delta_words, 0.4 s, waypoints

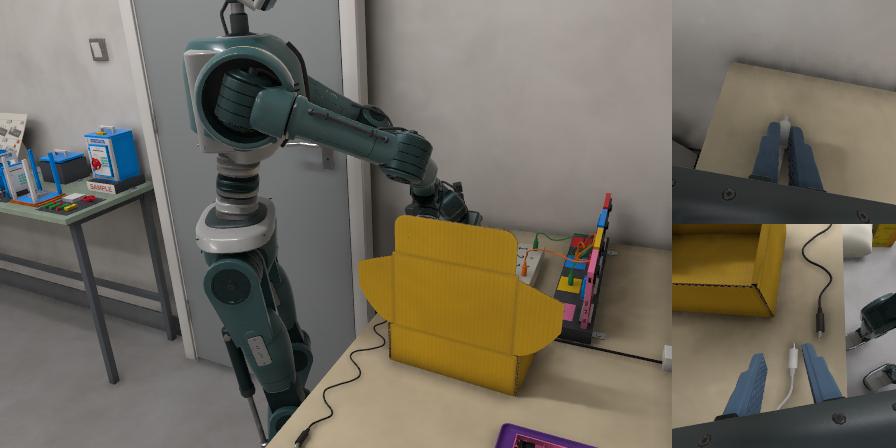R 159 604 1138, -14 81 -57, -97 0 23, 37. L 351 659 1500, 40 66 63, 85 0 -53, 10. Base. Camera 676, -2 38 93, 100 6 0

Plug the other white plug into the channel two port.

R down 22 away 6 tipnear 8 tipleft 2 L right 9 up 5 near 3 tipnear 6 cw 6 tipleft 8 close 10
